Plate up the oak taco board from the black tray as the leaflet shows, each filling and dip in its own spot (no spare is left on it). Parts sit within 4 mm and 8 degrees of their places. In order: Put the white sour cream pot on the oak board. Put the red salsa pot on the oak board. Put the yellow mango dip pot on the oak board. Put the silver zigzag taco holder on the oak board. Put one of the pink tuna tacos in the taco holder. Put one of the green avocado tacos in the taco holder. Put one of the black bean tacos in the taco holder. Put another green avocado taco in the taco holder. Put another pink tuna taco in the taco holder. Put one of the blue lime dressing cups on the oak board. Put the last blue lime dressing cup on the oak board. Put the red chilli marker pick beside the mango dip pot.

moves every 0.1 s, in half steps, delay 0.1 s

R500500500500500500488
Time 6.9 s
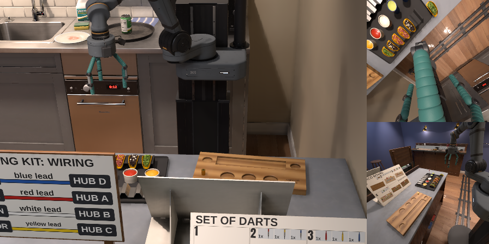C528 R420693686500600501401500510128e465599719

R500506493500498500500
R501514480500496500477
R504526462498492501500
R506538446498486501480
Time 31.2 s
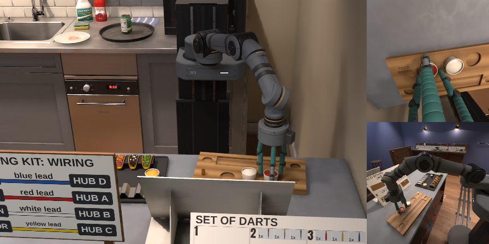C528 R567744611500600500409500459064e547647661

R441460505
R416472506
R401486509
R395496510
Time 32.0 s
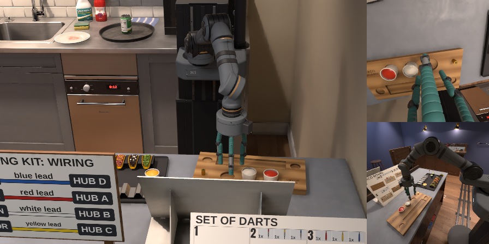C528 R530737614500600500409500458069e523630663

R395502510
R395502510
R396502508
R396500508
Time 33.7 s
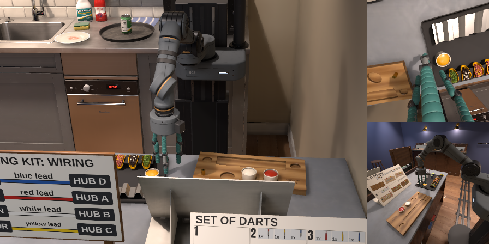C528 R477738620500600500409500459069e485628666

R493500500 B500469500
B500483500
hold
hold
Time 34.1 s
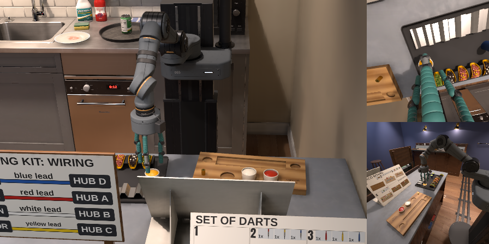C528 R462738621501600500409501459069e472628667

hold
hold
hold
hold
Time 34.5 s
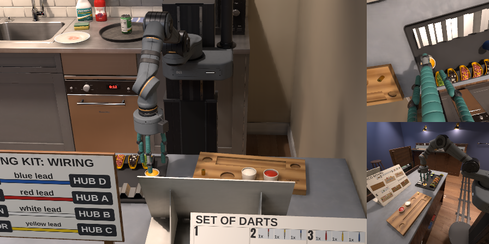C528 R464738621500600500409500459069e474628667

hold
R500514500
R500530500
R500540500
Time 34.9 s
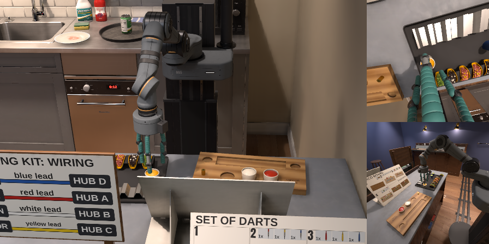C528 R464739621500600500409500458069e473629667

R502540499
R502536499
R500528500
R500516500
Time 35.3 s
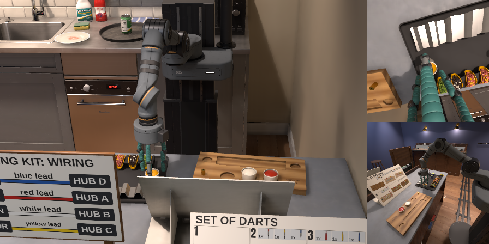C528 R464747621500600501409500459069e473634664

hold
hold
R500498500500500500477
hold
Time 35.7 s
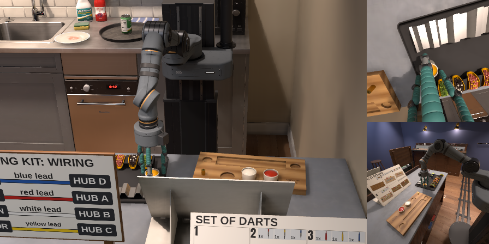C528 R464749621500600501409500459069e473635664

hold
hold
hold
hold
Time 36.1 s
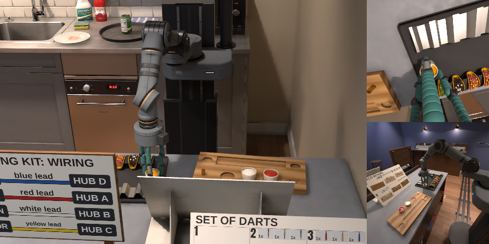C528 R464749621500600501409500459050e473635664

hold
R500500500500500500493
R500500500500500500504
hold
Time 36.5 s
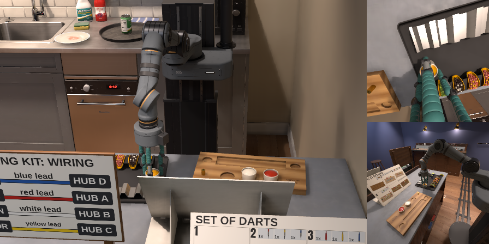C528 R464749621500600501409500459050e473635664

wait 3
R500484500
R502466499
R510444501
R526430500
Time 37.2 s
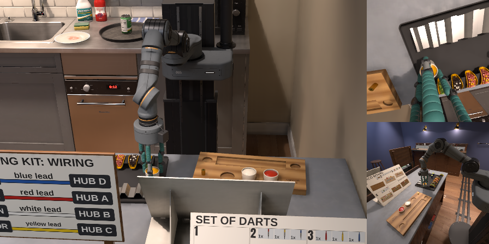C528 R464746621500600500409500459050e473633665

R557436499500500500500
R584454498
R599476496
R605490497
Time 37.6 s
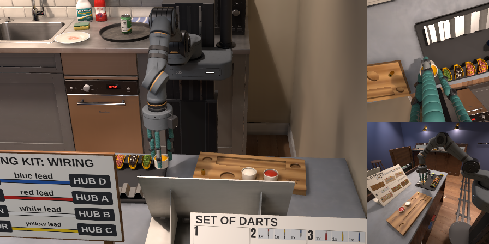C528 R475733621500600500409500459050e481624669

R605496497
R605496497
R605498497
R605500497
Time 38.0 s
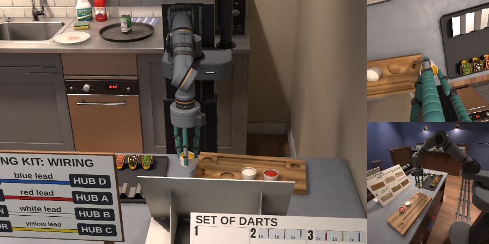C528 R498731620500600500409500459050e496624668

R607504496
R602512496
R585526495
R564538497
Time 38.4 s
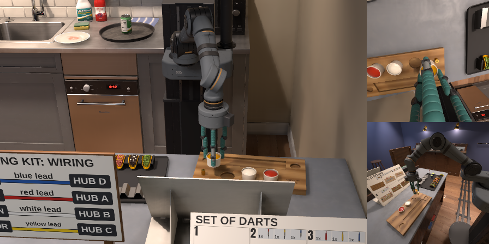C528 R521733619500600500409500459050e510627667

R537538498
R513530499
R503516501
hold
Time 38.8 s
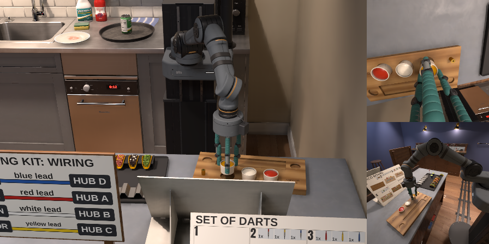C528 R530740618500600500409500459050e517632665

hold
hold
R500510500
R500522500
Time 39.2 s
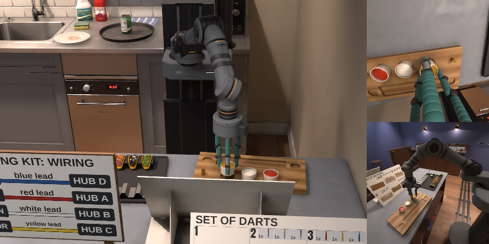C528 R530741618500600500409500459050e517632664

R499526498
R499520498
R500510500
R500502500
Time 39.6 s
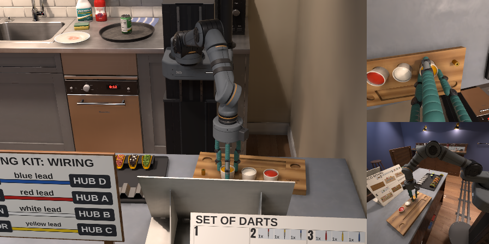C528 R530746618500600500409500459050e517636663

hold
hold
R500500500500500500514
hold
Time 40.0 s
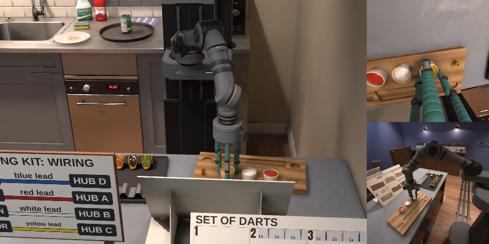C528 R530746618500600500409500459050e517636663

hold
hold
hold
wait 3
R500484500
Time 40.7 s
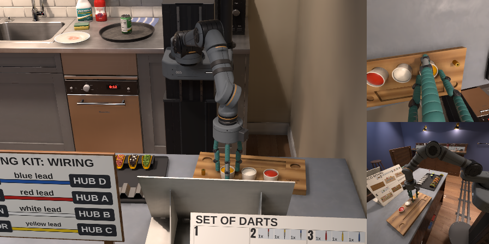C528 R530746618500600500409500459064e517636663

R492468498500500500516
R465464494
R434468490498498501531
R409480485
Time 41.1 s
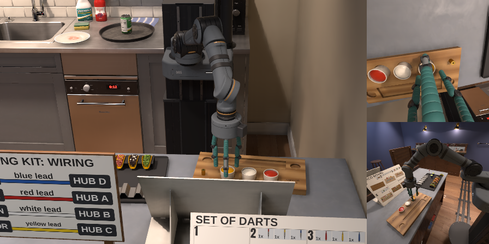C528 R528741617500600500409500458072e515632664

R398490482497500499500
R394496483
R394498483497500499500
R395500482497498499500
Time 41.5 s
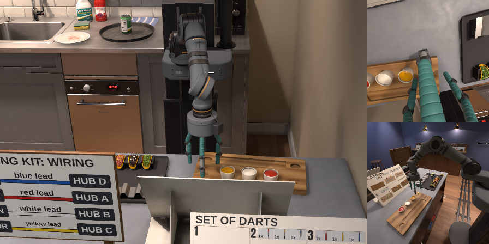C528 R506738614500600498409499458096e501630664

R395502482497498502500
R395500482497500502500
R395500482496500500500
R393500481
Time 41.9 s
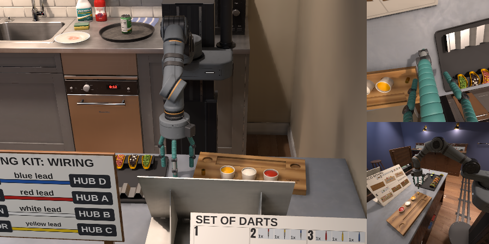C528 R483738611500600496410498457096e486632663

R395500482497498499500
R395500482497498502500
R398504482497500502500
R407508484
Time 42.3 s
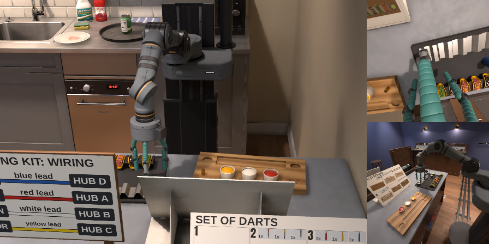C528 R460738607500600494410497456096e472637663

R419512485496500500500
R446516490
R470518493
R490512495
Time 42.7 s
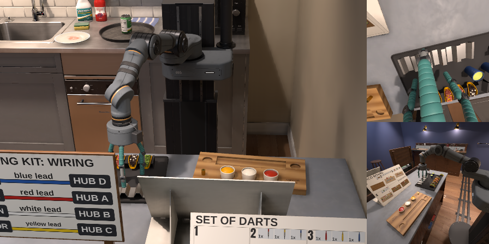C528 R443740604500600492410496456096e461646663

hold
hold
hold
R500510500
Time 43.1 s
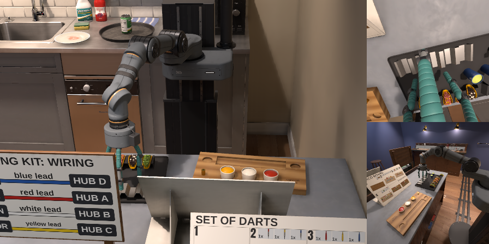C528 R441742604500600492410496456096e460648662

R502524499
R500532500
R500532500
R500528500
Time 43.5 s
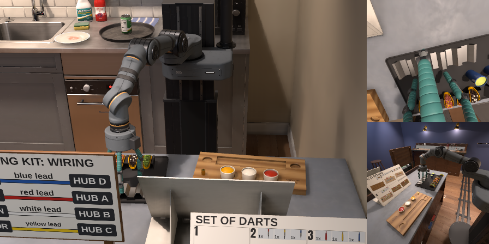C528 R442746604500600492410496456096e460650662

R500522500
hold
R500502500
R500500500
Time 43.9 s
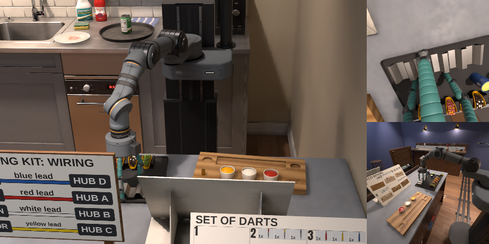C528 R442751604499600492410496456096e460653661

R500500500500500500478
hold
hold
hold
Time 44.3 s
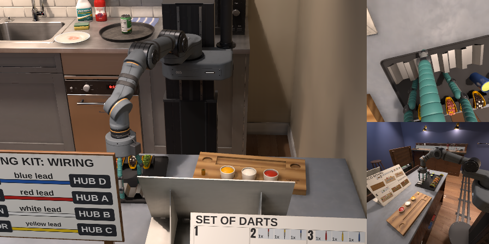C528 R442751604499600492410496456090e460653661

hold
hold
hold
hold
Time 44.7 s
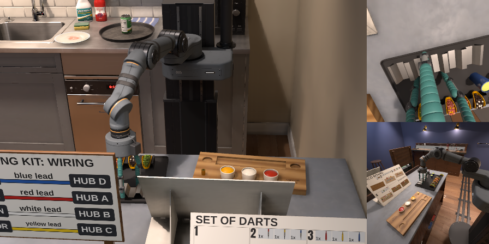C528 R442751604499600492410496456079e460653661

R500500500500500500490
hold
hold
hold
hold
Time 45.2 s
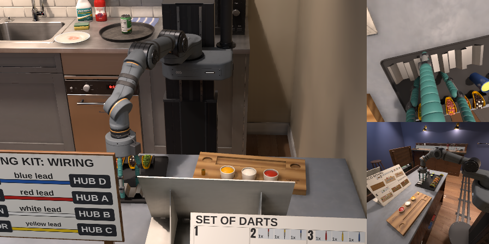C528 R442751604500600492410496456079e460653661

R500484500
R503466501
R509442503
R525428510
